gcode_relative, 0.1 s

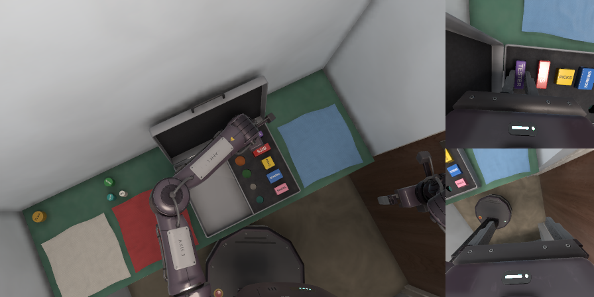R 388 -329 1134, 0 0 -100, 26 -97 0, 110. L 605 63 875, 12 -23 -97, -89 -46 0, 19. Base. Camera 335 175 2110, 18 0 -98, 2 -100 0

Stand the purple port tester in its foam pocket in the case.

T2 G91 G1 X-0.4 Y-0.1 Z-1.4 A0.0 B0.0 C0.0 S17.5
